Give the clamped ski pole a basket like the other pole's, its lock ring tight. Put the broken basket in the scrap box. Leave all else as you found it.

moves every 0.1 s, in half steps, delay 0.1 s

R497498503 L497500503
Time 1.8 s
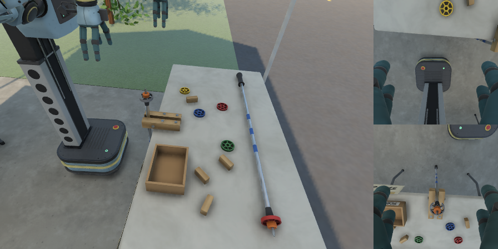C544 R428573414500600500502500600112t519434631i519566631m481566631r481434631e365539376 L474570493500600500498500400112t519566631i519434631m481434631r481566631e418528544

B502500497
B508499489
B517498478
B526497466
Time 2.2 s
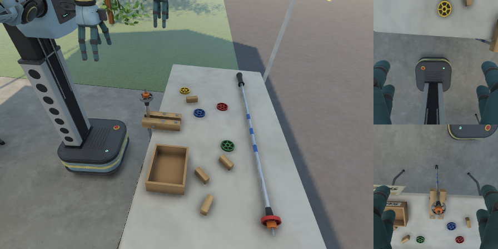C544 R427573412500600500504500600112t519434631i519566631m481566631r481434631e364539376 L475570490500600500496500400112t519566631i519434631m481434631r481566631e420528543

L504502499 B533495456
B539494447
B545493439
B550492432
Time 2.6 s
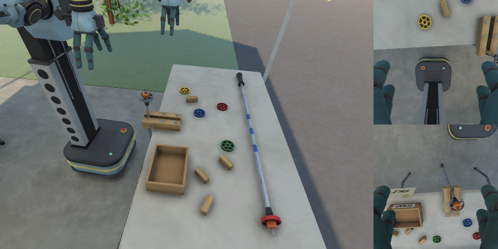C544 R430574398500600500517500598112t519434631i519566631m481566631r481434631e362539371 L488571468500600500483500402112t519566631i519434631m481434631r481566631e437528529

B553491428
B555491426
R498500501 B555491425
B554491426
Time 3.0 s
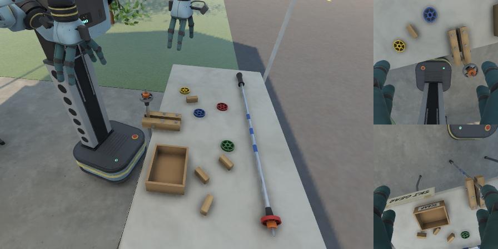C544 R427574372500600500541500591112t519434631i519566631m481566631r481434631e354539362 L501570427500600500459500409112t519566631i519434631m481434631r481566631e468528496

B552491429
B550492434
B545493439
B539494447
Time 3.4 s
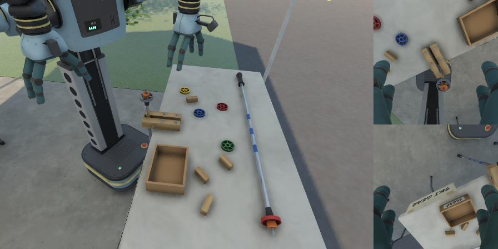C544 R421574354500600501556500583112t519434631i519566631m481566631r481434631e348539358 L503570395500600500444500417112t519566631i519434631m481434631r481566631e482528472

B532495456
B525497467
B517498477
B508499489
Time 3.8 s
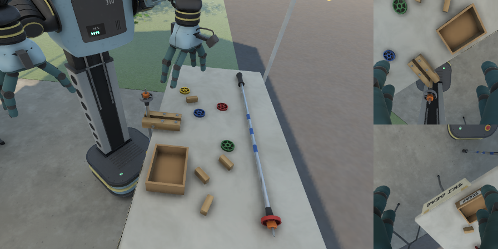C544 R415574342500600501566500575112t519434631i519566631m481566631r481434631e342539354 L502570372500600501434500425112t519566631i519434631m481434631r481566631e492527448

hold
hold
hold
hold
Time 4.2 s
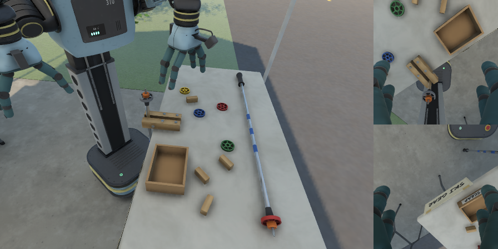C544 R415573343500600500566500575112t519434631i519566631m481566631r481434631e342539354 L501570372500600500433500425112t519566631i519434631m481434631r481566631e492528447

hold
hold
hold
hold
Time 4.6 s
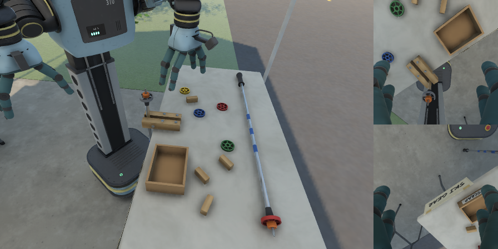C544 R415574342500600501566500575112t519434631i519566631m481566631r481434631e342539354 L502570372500600501433500425112t519566631i519434631m481434631r481566631e492528447

R509500518500498500500t500508500i500492500m500492500r500508500 L510498515
R521504535500496500500t500512500i500488500m500488500r500512500 L525500527
R542510561500492500500t500511500i500489500m500489500r500511500 L548500548
R560514586500488500500t500511499i500489499m500489499r500511499 L569500566
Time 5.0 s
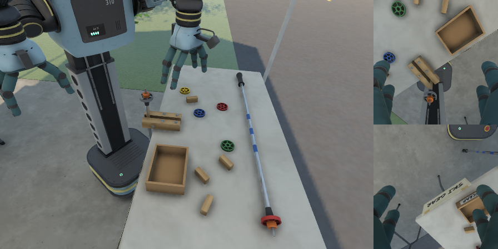C544 R416574345500600501566500575098t519443631i519558632m481558632r481442632e343538354 L503570373500600500433500425112t519566631i519434631m481434631r481566631e493527448

R571516606500484500500t500511500i500489500m500489500r500511500 L581500579
R578520618500482500500t500511500i500489500m500489500r500511500e573432490 L581500579
R580522622500482500500t500512500i500488500m500488500r500512500e587428493 L568498567
R581522621501482497500t500512500i500489500m500489500r500511500e601426501 L550498549
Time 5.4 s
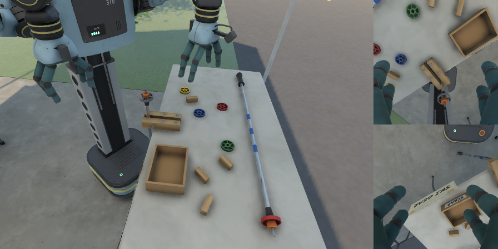C544 R428577360499600499559501581073t519456631i519546631m481546631r481454631e351530352 L516570384500600500434500425112t519566631i519434631m481434631r481566631e504526459

R582522623501482497500t500512500i500489500m500489500r500511500 L529498532500500500500
R582522623501482497500t500512500i500488500m500488500r500512500
R583522625501482497500t500505500i500489500m500489500r500511500
R583524625504482499500t500505500i500495500m500495500r500505500
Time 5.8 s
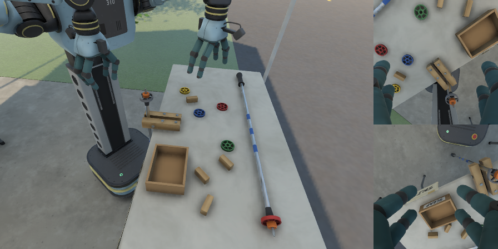C544 R441580378499600499551502586046t519471631i519533631m481533631r481467631e368519352 L521570389500600500434500425112t519566631i519434631m481434631r481566631e508526464

R583528625504482499500t500502499i500498499m500498499r500502499
R581534621503482497500t500508499i500491498m500491498r500509498
R577540616503484497500t500501500i500499500m500499500r500501500 L499500503
R570546608501484497500t500505499i500491498m500491498r500509498e622496553
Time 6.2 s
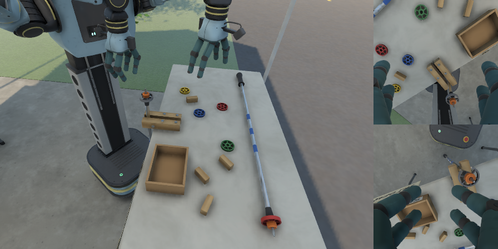C544 R456586399499600499542501591032t519476631i519525630m481525630r481475630e395512359 L521570389500600500433500425112t519566631i519434631m481434631r481566631e508526464

R560554593501486497500t500497501i500502501m500502501r500498501e606504550
R547558574501486497500
R532558552501488497500
R520552531
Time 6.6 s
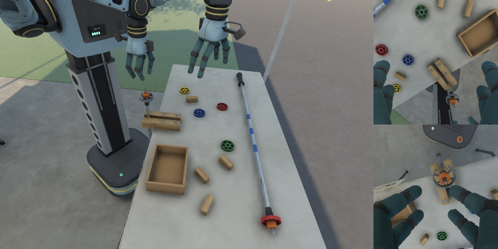C544 R465595412499600499535501594036t519474631i519526631m481526631r481474631e410513366 L521570389500600500433500425112t519566631i519434631m481434631r481566631e508526464

R508536516
R502520506501498497500
R499506503
hold
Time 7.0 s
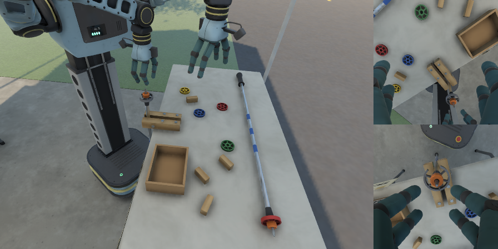C544 R466599414500600499533501594037t519474632i519527631m481527631r481473631e413514367 L521570389500600500433500425112t519566631i519434631m481434631r481566631e508526464

hold
hold
hold
L497498503
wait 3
R503516501500504500500
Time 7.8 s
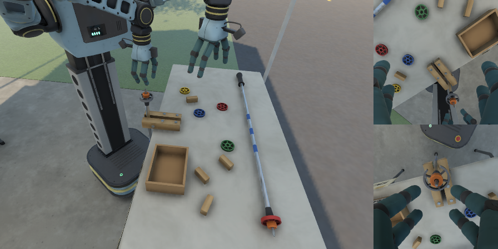C544 R466599414500600500533500594037t519474632i519527631m481527631r481473631e413515367 L521570390500600500433500425112t519566631i519434631m481434631r481566631e508526465

R508534499500510500500
R514558497500516500500
R513574495500520500500
R509574497500516500500
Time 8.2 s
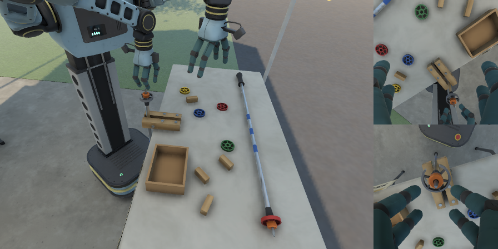C544 R468607413500600500539500592037t519474632i519527631m481527631r481473631e417517368 L521570390500600500433500425112t519566631i519434631m481434631r481566631e508526465

R504564499
R500550500
R498538501
R499524503
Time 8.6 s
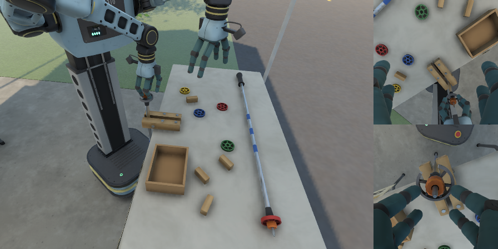C544 R469615413499600500543500590037t519474632i519527631m481527631r481473631e420521368 L521570390500600500433500425112t519566631i519434631m481434631r481566631e508526465

hold
R498504501
hold
hold
Rt500507500i500493500m500493500r500507500
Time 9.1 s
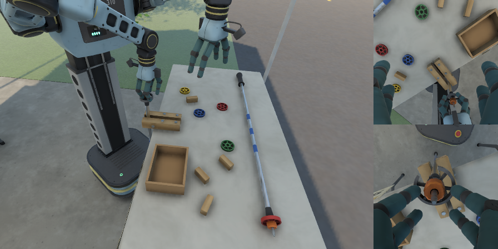C544 R469618413500600500543500590037t519474632i519527631m481527631r481473631e421522369 L521570390500600500433500425112t519566631i519434631m481434631r481566631e508526465

R498498501500498500500t500513500i500487500m500487500r500513500
R498498501500496500500t500513500i500487500m500487500r500513500
R499498503500490500500t500503498i500495498m500495498r500505498
R500500504500482500500t500511494i500484492m500486493r500514493
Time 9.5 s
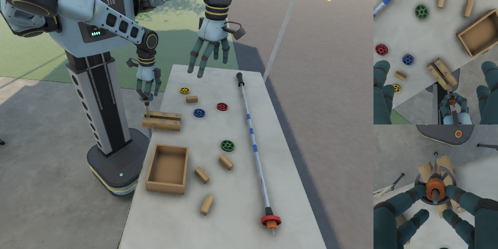C544 R468617413500600500542500591022t519481633i519519632m481516631r481484631e421522369 L521570389500600500433500425112t519566631i519434631m481434631r481566631e508526465

R500500506500470500500t500521488i500469482m500474484r500526484
R501498508500456500500t500527486i500462476m500468479r500532479
R500496511500442500500t500526487m500477484r500523484
R499496515500422500500t500528486i500461476m500476484r500524484
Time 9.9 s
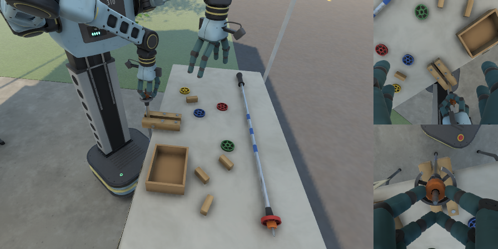C544 R469618413500600500526500597019t519482630i519518630m481505625r481495625e421523368 L521570389500600500433500425112t519566631i519434631m481434631r481566631e508526465

R498496518500404500500
R495496521500382500500
R491496522500364500500
R488496524500352500500 L497498503
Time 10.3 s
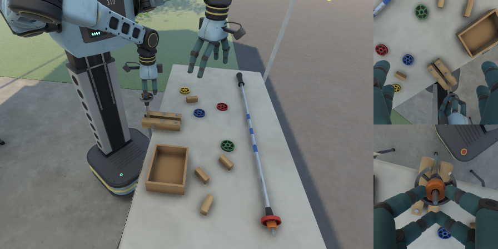C544 R469618416500600500464500593019t519482630i519518630m481505626r481495626e422526367 L521570389500600500433500425112t519566631i519434631m481434631r481566631e508526465

R482496522500346500500e501518491
R479496518500346500500e498514490
R475496514500344500500e497512491
R473496508500344500500
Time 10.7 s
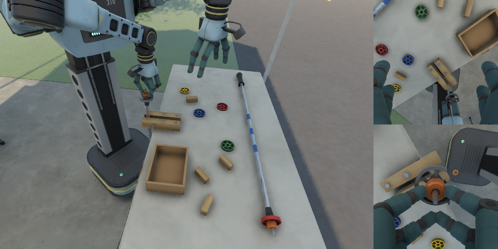C544 R466618419500600500411500545019t519482630i519518630m481505626r481495626e423529366 L521570389500600500433500425112t519566631i519434631m481434631r481566631e508526465

R472496504500344500500
R473496497500344500500
R474496493500344500500
R477496489500344500500
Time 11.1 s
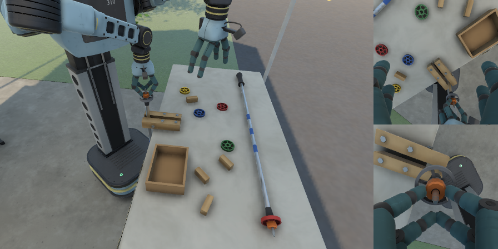C544 R463618419500600501407500463019t519482630i519518631m481505626r481495626e421531364 L521570389500600500433500425112t519566631i519434631m481434631r481566631e508525465

R482498485499344498500e480508480
R485498482499344498500
R490496478497344499500t499526487i500460475
R494496479498344501500
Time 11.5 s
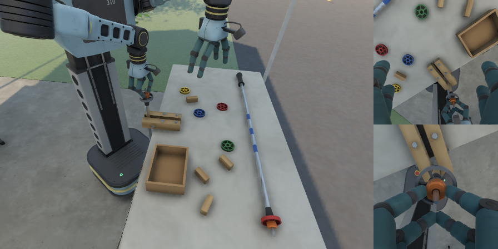C544 R460618416500600501466501406019t519483630i519518631m481505626r481495626e418533360 L521570389500600500433500425112t519566631i519434631m481434631r481566631e508526465

R500496477500344500500
R505496479500344500500e486510486
R509496479500344500500e489510489
R513496484500344500500e496508495
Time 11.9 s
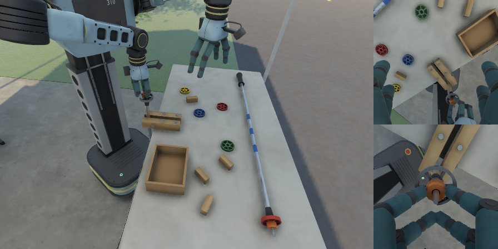C544 R460617412500600500548500412019t518483630i519518631m481505626r481495626e415535358 L521570389500600500433500425112t519566631i519434631m481434631r481566631e508526465

R517496487500344500500e499512496
R521496492500344500500e504510500
R522496496500344500500
R522496502500342500500
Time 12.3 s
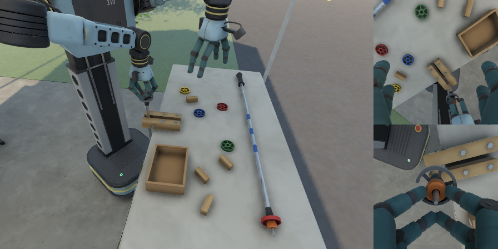C544 R464617410500600500599500489019t518483630i519518631m481505626r481495626e415537357 L521570389500600500433500425112t519566631i519434631m481434631r481566631e508526465

R522498507500350500500
R515498507500390500500
R508496505500436500500
hold
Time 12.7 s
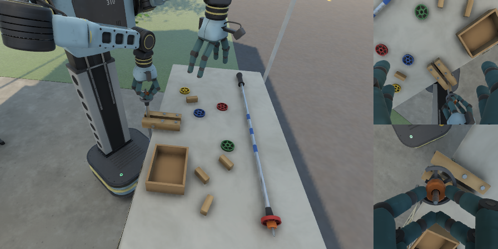C544 R467617411500600500585500552019t518483630i519518631m481505626r481495626e417539358 L521570389500600500433500425112t519566631i519434631m481434631r481566631e508526465

hold
hold
hold
R498498501500504500500t501520492i500468483m500481489r500518489
R498498501500510500500t500507498i500488496m500493497r500507497
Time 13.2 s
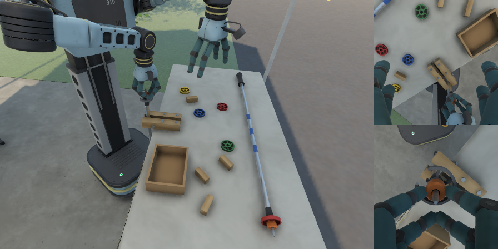C544 R467617411500600500583500556019t518483630i519518631m481505626r481495626e417539358 L521570390500600500433500425112t519566631i519434631m481434631r481566631e508526465

R496498500500524500500t500499500i500501500m500501500r500499500
R493498498500542500500t500497500i500503500m500503500r500497500
R486498497500578500500t500496500i500505500m500505500r500495500e492492496
R480498497500612500500t500494500i500507500m500512503r500488503e490488495
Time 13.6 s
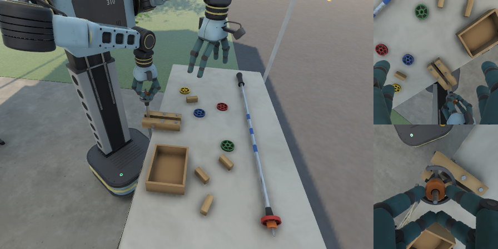C544 R466617411500600500589500547024t518480631i519520631m481507627r481493627e417539358 L521570390500600500433500425112t519566631i519434631m481434631r481566631e508526465

R475500501500638500500t500493500i500505500m500514504r500486504e490488495
R474500503502650499500t500497500m500513504r500487504e490490497
R476500509502654499500m500509502r500491502e493488498
R476500511500656500500t500502500
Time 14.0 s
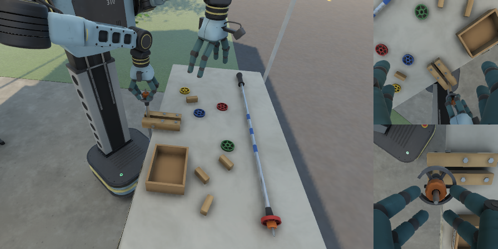C544 R463617410500600500598500482036t518473631i519526631m481519630r481480630e415537357 L521570390500600500433500425112t519566631i519434631m481434631r481566631e508526465

R480500516500656500500
R484498521500656500500m500502500
R488498524500656500500r500499500
R493498526500656500500e514488514
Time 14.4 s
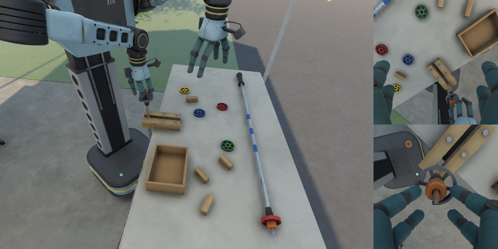C544 R460617412500600500552500415035t518475631i519526631m481524631r481476630e415535358 L521570390500600500433500425112t519566631i519434631m481434631r481566631e508525465

R497500527500656500500e517486517
R503500525500656500500e518484519
R508500522500656500500
R512500521500656500500
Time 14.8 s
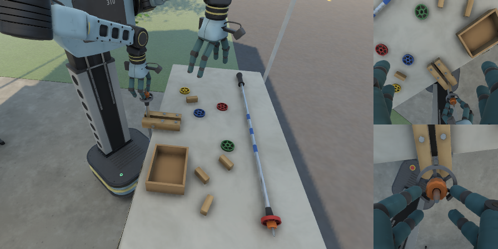C544 R460617416500600500470500404035t518475631i519526631m481525631r481475630e417533360 L521570390500600500433500425112t519566631i519434631m481434631r481566631e508526465

R515500518500656500500
R518500515500658500500
R522500509499658498500e516488520
R523498504499656498500e513484519
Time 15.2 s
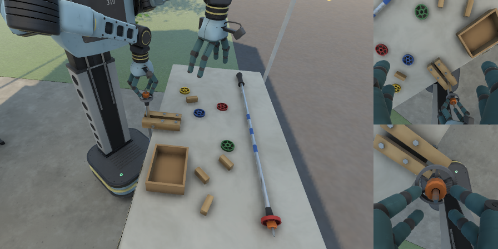C544 R463617419500600500405500469035t518475631i519526631m481525631r481475630e421531364 L521570390500600500433500425112t519566631i519434631m481434631r481566631e508526465

R523498498500656500500e511484517
R521498494500656500500
R519500489500656500500
R516500486500648500500
